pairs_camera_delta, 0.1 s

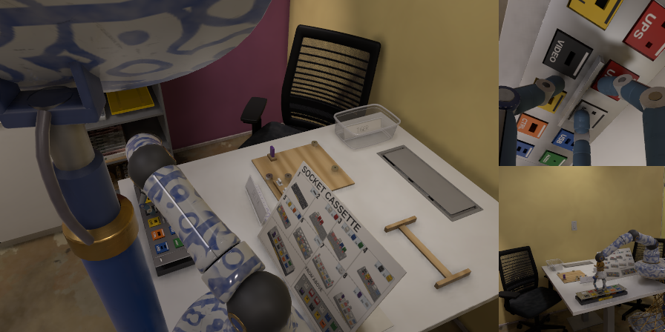R -286 141 1235, -1 78 62, 93 -22 29, 39, tips 0 -28 147, 23 13 146, -23 13 146. Base. Camera 962, -2 -77 -64

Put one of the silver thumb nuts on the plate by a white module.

position x=+2 y=-7 z=-7 rotation rx=+0.0 ry=-0.2 rz=-0.2 grip=+1 thumb thumb_x=+0 thumb_y=-1 thumb_z=+0 index index_x=+1 index_y=+1 index_z=+0 middle middle_x=+0 middle_y=+0 middle_z=+0
